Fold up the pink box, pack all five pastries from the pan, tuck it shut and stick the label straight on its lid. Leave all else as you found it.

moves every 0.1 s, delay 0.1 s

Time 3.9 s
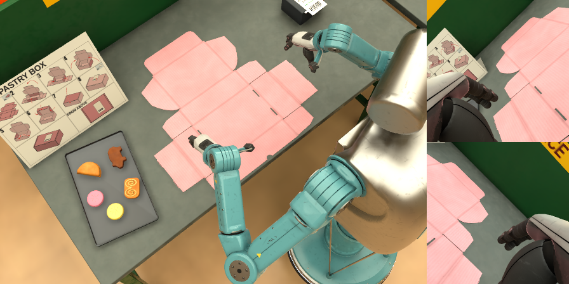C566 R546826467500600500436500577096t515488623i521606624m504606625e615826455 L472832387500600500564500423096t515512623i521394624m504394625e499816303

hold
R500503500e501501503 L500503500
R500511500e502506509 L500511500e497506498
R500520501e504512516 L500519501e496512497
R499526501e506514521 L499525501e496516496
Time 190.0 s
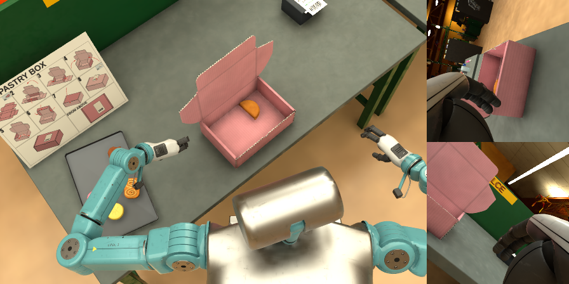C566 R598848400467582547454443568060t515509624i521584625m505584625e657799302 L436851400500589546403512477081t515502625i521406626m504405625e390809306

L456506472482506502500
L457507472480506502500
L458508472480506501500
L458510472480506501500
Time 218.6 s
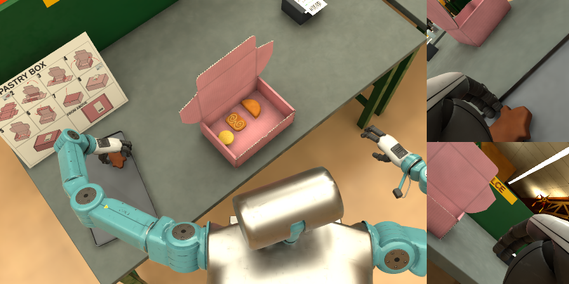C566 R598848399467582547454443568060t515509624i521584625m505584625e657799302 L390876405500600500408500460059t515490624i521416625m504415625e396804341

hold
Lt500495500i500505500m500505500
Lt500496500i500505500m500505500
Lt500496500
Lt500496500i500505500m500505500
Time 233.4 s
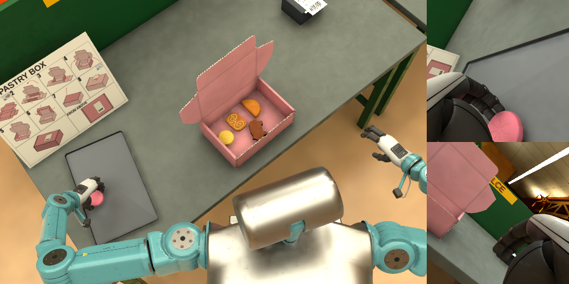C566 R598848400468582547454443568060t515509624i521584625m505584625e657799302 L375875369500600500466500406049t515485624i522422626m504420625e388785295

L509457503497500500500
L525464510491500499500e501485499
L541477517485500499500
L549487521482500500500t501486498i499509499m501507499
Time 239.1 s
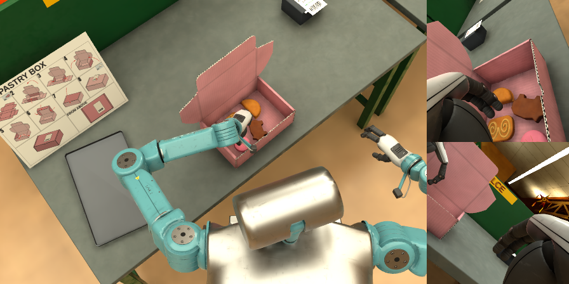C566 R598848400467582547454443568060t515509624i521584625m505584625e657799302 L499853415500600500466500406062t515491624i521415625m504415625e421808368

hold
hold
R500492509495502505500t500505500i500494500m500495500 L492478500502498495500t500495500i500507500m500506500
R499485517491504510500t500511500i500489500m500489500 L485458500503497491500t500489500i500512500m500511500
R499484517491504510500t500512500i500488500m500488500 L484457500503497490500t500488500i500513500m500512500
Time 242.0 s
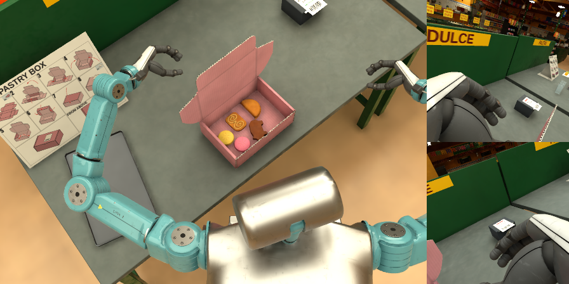C566 R595813438414550513515500599034t515523624i521571625m505571625e649804339 L453785439585552510512501401034t515478625i521429626m504429625e397793346

hold
hold
R500500500 L500501500
B500496505
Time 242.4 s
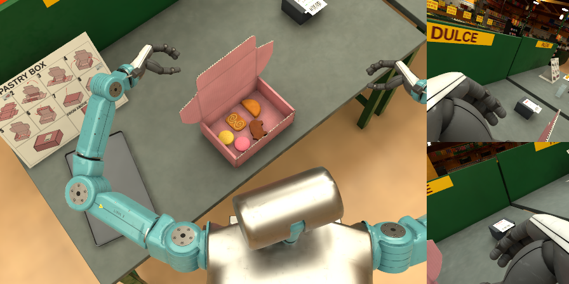C566 R595813438414550513515500599034t515523624i521571625m505571625e649804338 L452785440586550511513500401034t515478625i521429626m504429625e397793347

B500488515
B501477527
B502467538
B502459548
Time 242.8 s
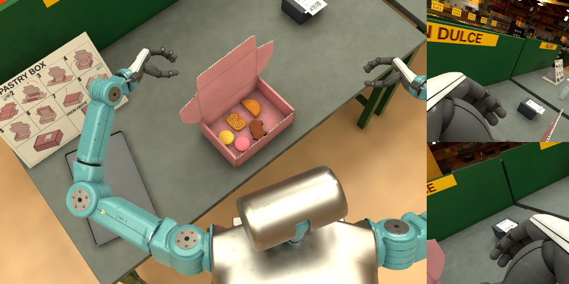C566 R593812441414550509511500599034t515523624i521571625m505571625e652804344 L450785437585550515517500402034t515478625i521429626m504429625e400793341

B502453557
B503447565
B504442570
B505438574
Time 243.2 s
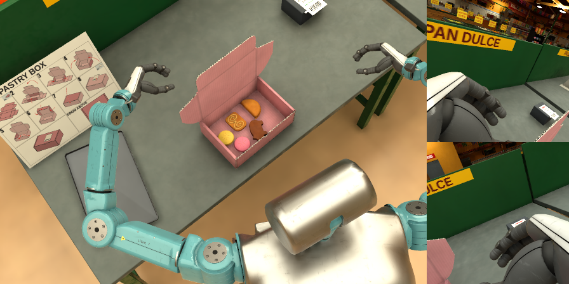C566 R587812453414550494493500600034t515523624i521571625m505571625e661804367 L446785424582550529534500406034t515478625i521429626m504429625e413793321

B505437575
B505438575
B505440573
B504443569
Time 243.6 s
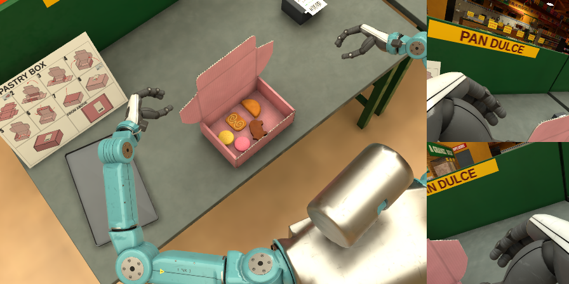C566 R575813466417550475471500596034t515523624i521571625m505571625e667804400 L445785406573550547555500416034t515478625i521429626m504429625e436793298

B503448563
B503455555
B502462546
R499500500 B501471535
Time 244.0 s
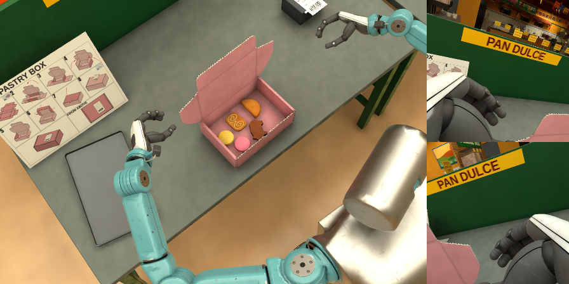C566 R561813476425550458451500587034t515523624i521571625m505571625e665804433 L447785390561550562571500430034t515478625i521429626m504429625e463793281

B501481524
B500490512
hold
hold
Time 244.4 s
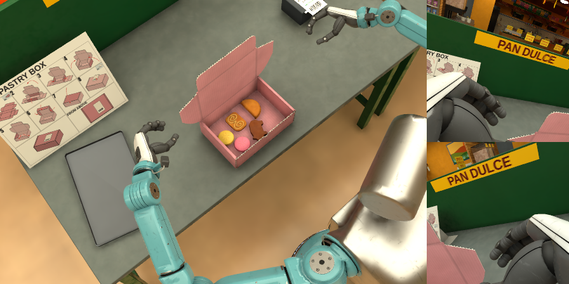C566 R557813479427550453446500584034t515523624i521571625m505571625e663804440 L448785385557550565575500434034t515478625i521429626m504429625e469793279

hold
hold
hold
hold
hold
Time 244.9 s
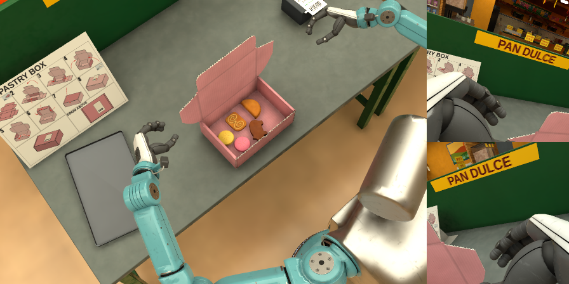C566 R557813478427550453446500584034t515523624i521571625m505571625e663804439 L448785385557550565575500434034t515478625i521429626m504429625e469793279

R500503500e498507500 L500503500e500507502
R499511501e496520500 L499511501e498520506
R499521501e495532500 L499521502e497533509
R499527501e495537500 L499527502499500499500e497538508
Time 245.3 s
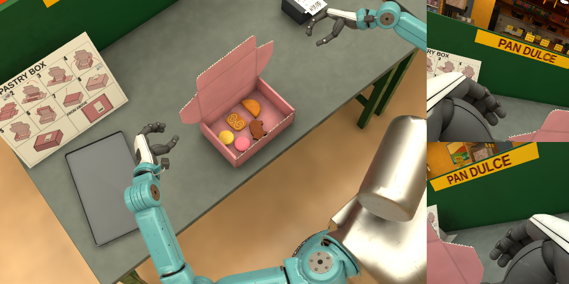C566 R557817479427550453446500584034t515523624i521571625m505571625e662812439 L448790385557550565575500434034t515478625i521429626m504429625e469801281

R499527500499500500500e496536500 L499527501e498537507
R500524500e497532501 L500524500e498534505
R500520499e497530501 L501521500e497531505
R500517499e497529501 L501517499e497530505
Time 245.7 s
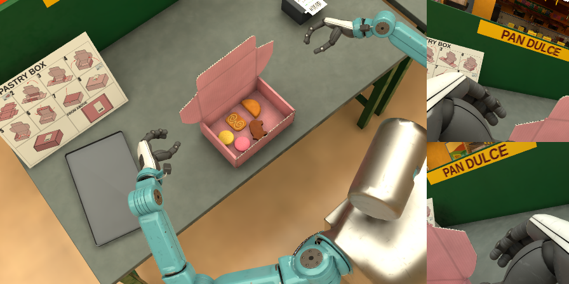C566 R557828479427550453446501584034t515523624i521571625m505571625e661826439 L448801386557550565575499434034t515478625i521429626m504429625e468815283

R501512499501500500500e497527502 L501511499501500501500e496528507
R501504499e497518501 L501504499e497518507
Le499507504
L501498499
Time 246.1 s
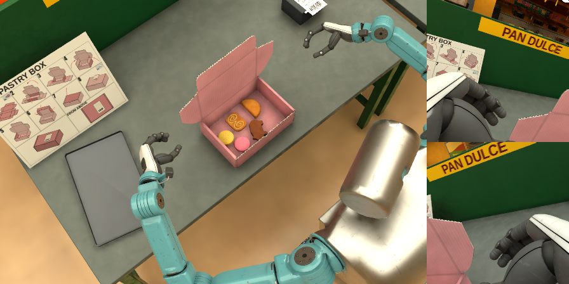C566 R557831479427550454446500584034t515523624i521571625m505571625e660833440 L448803385557550566576500434034t515478625i521429626m504429625e467823285

hold
hold
R497501502 L499504500
R484499507 L499521501500501500500
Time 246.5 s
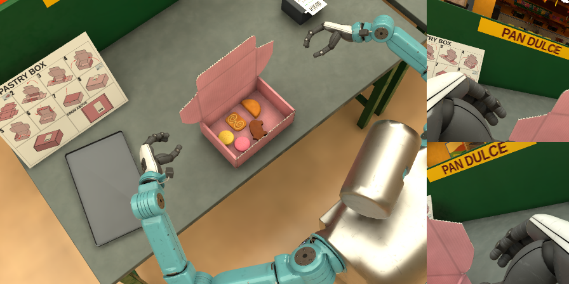C566 R557831479427550453446500584034t515523624i521571625m505571625e660833440 L448803385557550565575500434034t515478625i521429626m504429625e467823285

R469499513 L498539503
R461499516 L497550507
R460498516500501500500 L497549510500501500500
R461497516 L496540519
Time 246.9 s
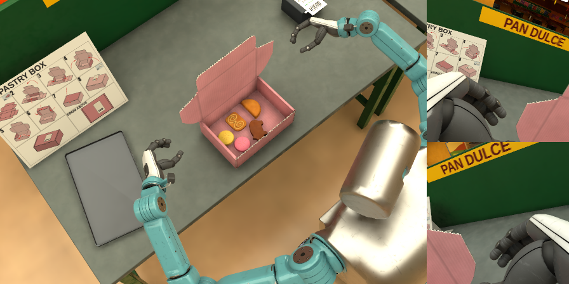C566 R544830484427550453446500584034t515523624i521571625m505571625e648835444 L447819387557550565575500434034t515478625i521429626m504429625e469829283

R463498515 L493530530
R476500510 L491517538499500500500
L491505541
L491499543
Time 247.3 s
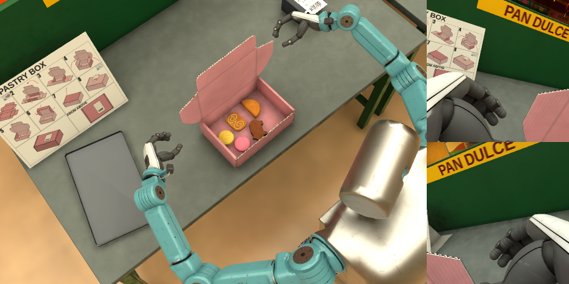C566 R532830489427550453446500584034t515523624i521571625m505571625e632833447 L445830400558550564574500433034t515478625i521429626m504429625e470835293

L492498540
R500500500 L494499526
hold
hold
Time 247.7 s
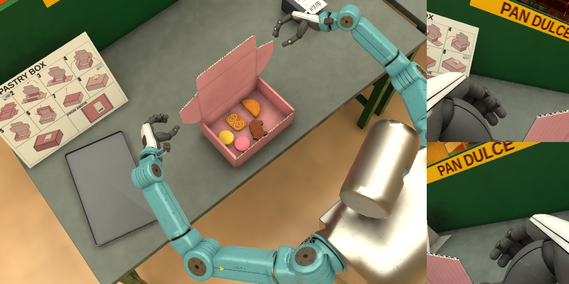C566 R532829489427550454447500585034t515523624i521571625m505571625e632833447 L442830414558550564574500433034t515478625i521429626m504429625e470833310

L500499499
hold
L500500500
hold
L499500499
hold
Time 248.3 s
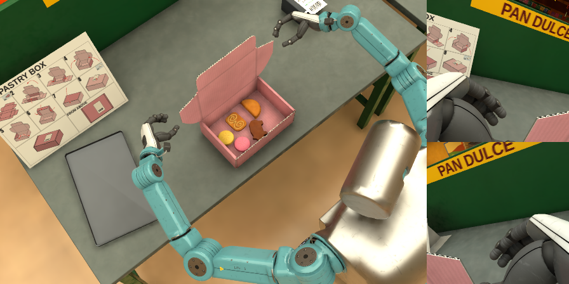C566 R532829489427550454447500585034t515523624i521571625m505571625e632833447 L442829413558550564574500433034t515478625i521429626m504429625e470833310

hold
hold
R490500491t500504500i500496500m500496500 L510500509t500494500i500506500m500505500
R481500482 L520500518
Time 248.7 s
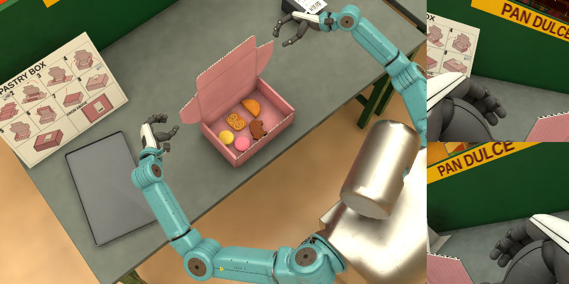C566 R531829488427550454447500585033t515523624i521571625m505571625e631833446 L443829414558550564574500433032t515477625i521430626m504430625e470833310

R477500480t500504500i500496500m500496500 L524501521m500505500
R480500482t500501500i500499500m499500500 L521500518t500495499i500504499m500502500
R488500489t500506499i500496499m500498500 L513500511t500499500i500501500
R496500496t499500500i500499500m500501500
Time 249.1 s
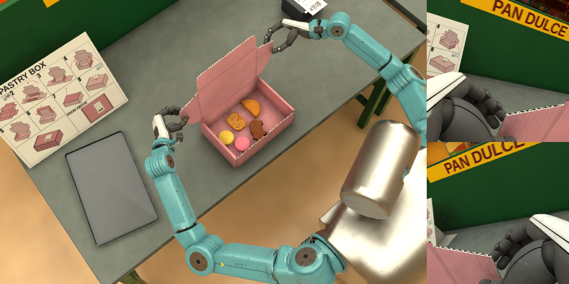C566 R523829481427550454447500585026t516527624i521567625m504568625e628835446 L451829421558550564574500433021t515471624i521436625m504434625e471834313

Rt500507498i500496499m500498499 Li500499500
Rt500499501i500500501m500499501 L500500500
Rt500503500i500499500m500499500
Rt500498501m500500501 Lt500495500i500504500m500505500
Rt500503500i500496500m500495500
Lt500494500i500504500m500505500
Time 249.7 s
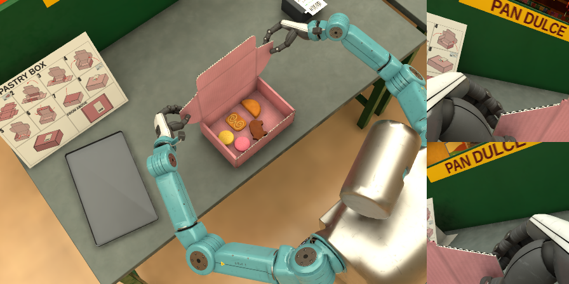C566 R523829481427550454447500585020t515531624i521564625m504566625e627835446 L452829422558550564574500433020t515471625i521436625m504435625e471834314

Rt500503501m500495500 Lt500495500i500505500m500505500
Rt500503500i500496500m500495500 Lt500495500i500505500m500505500
Rt500504500i500496500m500495500 Lt500495500i500505500m500505500
Rt500505500i500495500m500495500 Lt500495500i500505500m500505500
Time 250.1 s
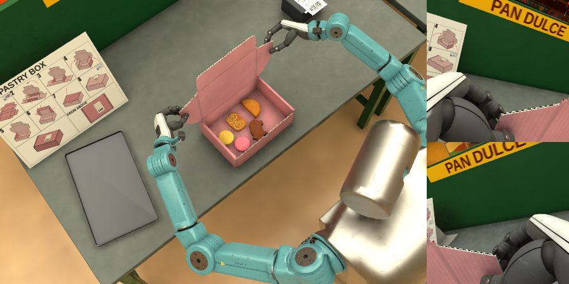C566 R523829481427550454447500585012t515533625i521561625m504560625e627835446 L452829422558550564574500433007t515464625i521442625m504442625e471834314

Ri500495500m500495500 Lt500494500i500505500m500505500
Rt500504500i500495500m500495500 Lt500498500i500504500m500501500
Rt500505500i500495500m500495500 Lt501491497i499504498m500503498
Rt500501499m500499499 Lt501484493i499508496m500505497
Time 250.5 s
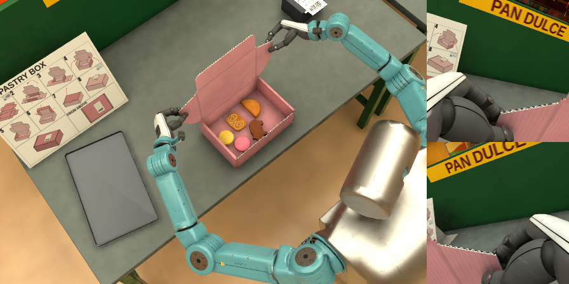C566 R523829481427550454447500585001t516538625i521554626m504554626e627835446 L452829421558550564574500433000t515461626i521446626m504445626e471834314

Rt500509497i500495498m500497498 Lt502479491i499511495m501507496
Rt501516494i499491496m500495497 Li499511495
Rt502520492i499489495m500493497 Lt502480492i499512495m501508496
Ri499489495
Rt502519492i499488494m501492496
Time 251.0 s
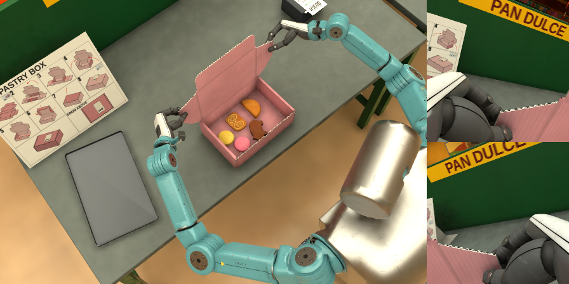C566 R523829481427550454447500585000t516540624i522552625m504553625e627835446 L452829422558550564574500433000t515459624i521447625m505446625e471834314

hold
Ri498488495
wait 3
R504500495500508500500 L504500496500492500500
R507501490500516500500 L509500491500484500500
R509501485500519500500 L514500489500481500500
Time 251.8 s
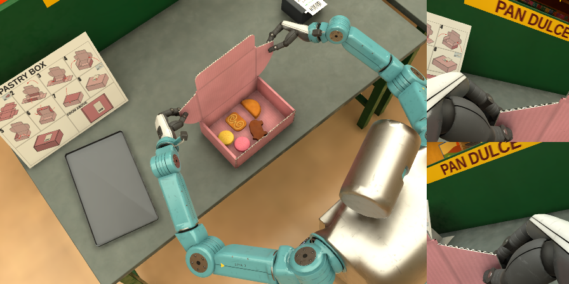C566 R524829480423550460453500588000t515540624i520552625m505553625e629835446 L453829421553550568579500439000t515459624i521447625m505446625e471835312

R507501483499519500500 L515501491500481500500
R505501481499519500500 L517501493500481499500
R503501479500519500500 L520500494500481499500
R499500477500519500500 L523500497500481499500
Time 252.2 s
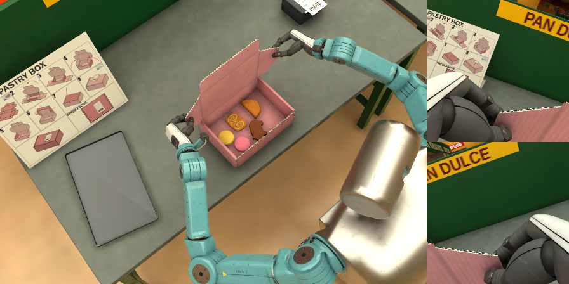C566 R527829474415550486484499599000t514541624i520553625m505555626e635842442 L458829416528551581594500467000t514458624i521447625m505444626e474842305

R496500477499519500500 L524500501500481500500
R494501477499519500500e472512491 L524500504500481500500e512512525
R492501478499519500500e467509490 L523501506500481499500e513510530
R490501478500519500500e461508489 L523501508500481499500e515508536
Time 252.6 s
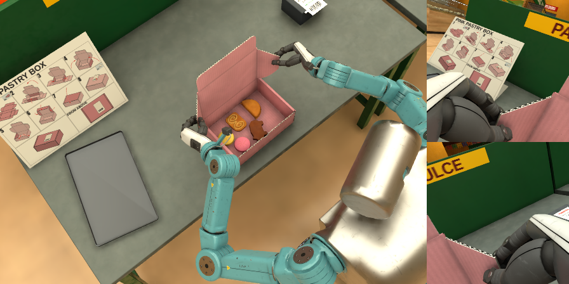C566 R526829467414550508509500600000t515540624i520553625m505553625e628846439 L465829416507550586600500492000t515459624i521446625m505446625e477846310

R487501479500519500500 L522501510500482500500
R484501480499518499500i500486494m500494498 L522501514499483500500
R482501481499515499500 L521501516499485499500
R486502487500508499500 L515501512499491499500
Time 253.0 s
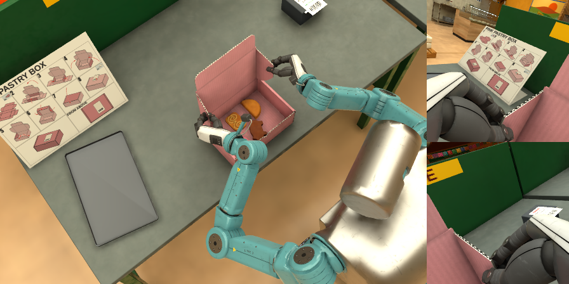C566 R522829461419549532536500593000t517539624i519554626m505552625e611849434 L472829419484550585598500519000t517460625i521446625m505447625e484849325

R492502492 Lm500505498
hold
R495502496
Rt499520492m500494497
R499505492499497501500 L508505500501503500500
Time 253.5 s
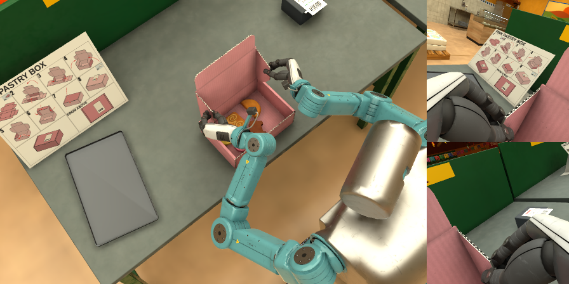C566 R521829459421549537542499591000t517539624i519554626m504553625e604849432 L474829420477550584597500526000t517460625i521445626m505447625e488848332

R505511485500497504500 L514511493504503501500
R510517481502497506500e521517494 L518517487507502501500
R512522481503497508500e526519493 L518521486508502502500
R511525482502497508500e528519491 L516524487508504502500e504518471
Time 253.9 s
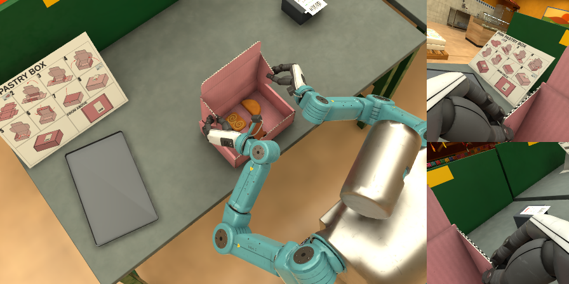C566 R524831455419544539543499590000t516539624i519555626m504553625e609853430 L477832416476544587596500526000t516460625i521444626m505446626e489853327

R509528484502496507500e530518490 L514527488507505501500e504516468
R508529486502494507500e533515491 L512529490507506501500t501480492m500508496e505514466
R507532488501492507500e536513492 L511531492507507500500e504513464
R505533490501490507500e538510493 L509532494508509500500e503509462
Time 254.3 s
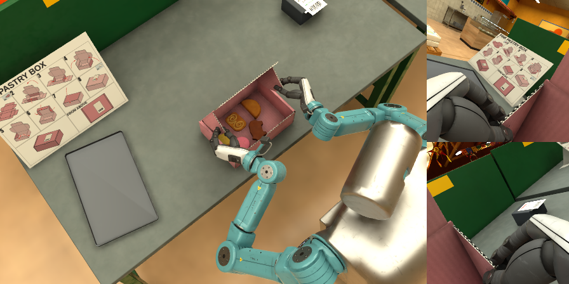C566 R530841449412528538540499592001t514539624i519555626m504554626e625861426 L483841409478529593597501523000t515460624i521444626m505445626e491861310

R504534492501489508500e539506494 L507533495508511501500
R503533493501488506500e536501497 L506532496506512500500
R501531495499487503500e531498498 L505531499503513499500
R498524496498488500500e522498498 L504524502500512498500t508478492m500511495e501499479
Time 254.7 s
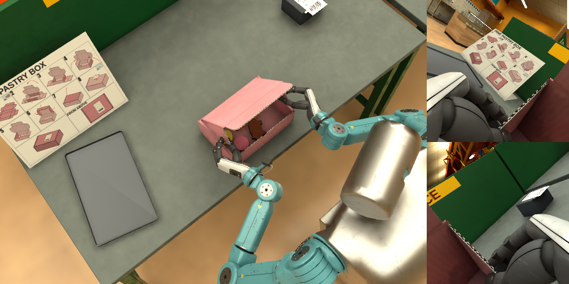C566 R533851446406516529529498596004t511537624i520555626m504557627e640863423 L485851405488516598599501512003t511462625i521444626m504443627e491862295

R497515497t508523492i500485494m501489495 L503515503
R496503499498497497500 L502502504497503498500
R494492501497501495500e489503499 L500491505495499498500e501502512
R493482503497503494500e480502501 L498482507493496498500t510476491
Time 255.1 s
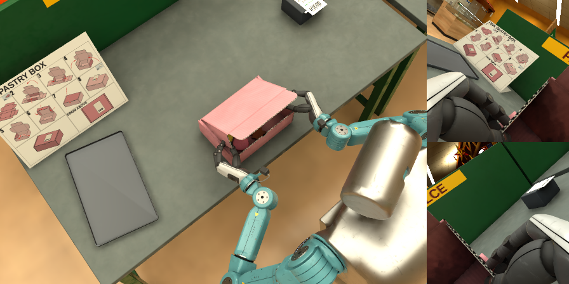C566 R533854445404516524524499597006t511536625i520555626m504557627e642863422 L485854405493516599600501507005t511463625i521443626m504443627e492863293

R493479504497504493500e476498505 L497479507492496498500
R493478506497504492500 L495478508492497498500
R492478507497503491500 L494478509491497498500t504479492i499516493
R494483506497502493500 L495482507493498498500
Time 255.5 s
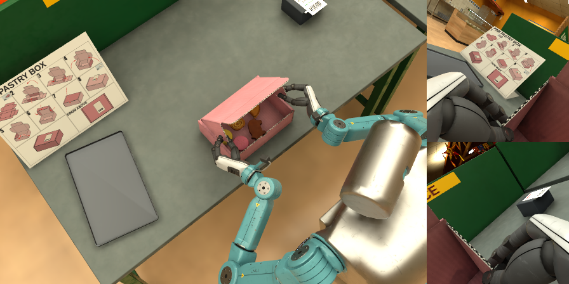C566 R532845448409526532533500594001t516539624i520555626m504555626e629862424 L483845407485526595599500516001t518460625i521444626m503445626e492862306

R496491503t501519493i500484494 L498491504
Lt500480492m501508496
hold
hold
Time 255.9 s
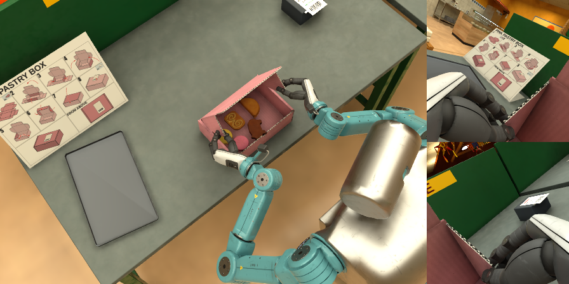C566 R531841450411531534535500593000t517540624i522555626m504555626e626862425 L482842408483530594598500518000t519460625i523445626m504446625e491861308

Rt500514495i498488495m500493497 Lt499485495i498511496m501506498
Rt500505498i499496498m500498499 Lt500495498i499504498m500502499
Rt500499500i500501500m500501500 Lt500501500i500499500m500499500
Ri501501500m500502500 Lt500501500i500499500m500499500
R499501499t500498500i501501500m500502500 L501501501499501500500t500502500i500499500m500498500
Rt500498500i500502500m500503500 L500501501t500502500i500499500m500497500
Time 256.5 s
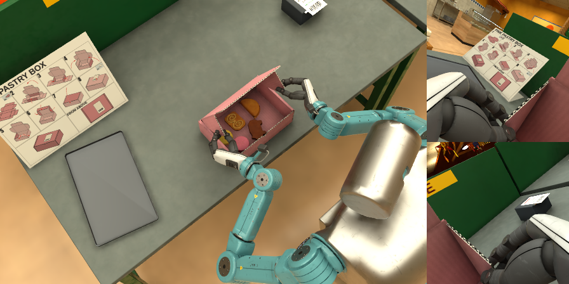C566 R531841450411530533535500594004t518538625i522557627m504556626e626861425 L482841408483530594598500517003t519461625i523442626m504444626e491861308

Rt499494500i500506499m500506500 Lt499506500i500496500m500494500
Rt499489500i500511499m500510500 Lt498511500i500489499m500489500
Rt498485500i499517498m500514500 Lt498515500i499483498m500486500
Rt499483500i499516499m500514499 Lt498513500i498487499m500489500
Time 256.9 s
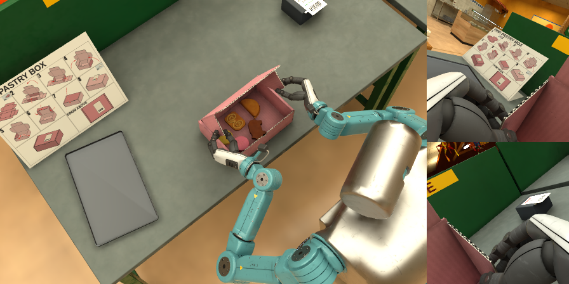C566 R531842449410530532534500594020t517530625i522566626m504564626e627861425 L482842408484531594599500517019t517469625i523435626m504436626e491861308

Rt499482500i499515500m500515500 Li498494500
Rt500481500i500514501m500517500 Li499500501
Rt500481500i500516501m500519500 Lt499501500
Rt500481500i500516500m500519500
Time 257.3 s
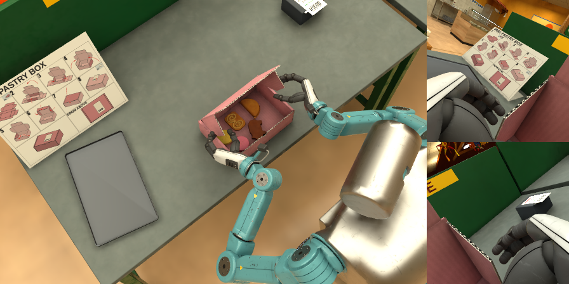C566 R531842449410531532534500594062t515508625i521586626m504584626e627861425 L482842409484531594599500517038t516480625i521426625m504427626e491861308

Rt500483498i500513499m500519499 Li500501500
Rt500489498i500509499
Ri500507499
Ri500504499
